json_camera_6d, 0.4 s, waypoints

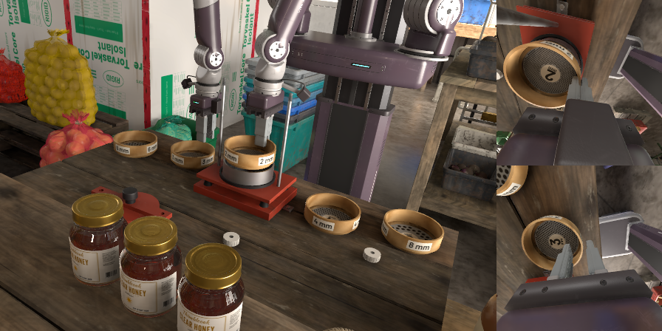R -123 -86 1142, -9 90 42, 52 -32 79, 28. L 34 -62 978, -8 90 43, 51 -34 79, 4. Base. Camera 1241, 9 -90 -42
{"right": {"position": [-0.123, -0.086, 1.142], "rotation": [-0.851, -0.291, 0.438, 0.518, -0.320, 0.794], "gripper": 0.028}, "left": {"position": [0.034, -0.062, 0.978], "rotation": [-0.858, -0.285, 0.427, 0.507, -0.336, 0.794], "gripper": 0.004}, "base": [0.000, 0.000, 0.000]}

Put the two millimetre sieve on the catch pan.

{"right": {"position": [-0.123, -0.086, 1.142], "rotation": [-0.851, -0.292, 0.437, 0.518, -0.320, 0.793], "gripper": 0.028}, "left": {"position": [0.033, -0.053, 0.981], "rotation": [-0.858, -0.287, 0.426, 0.506, -0.335, 0.795], "gripper": 0.000}, "base": [0.000, 0.000, 0.001]}
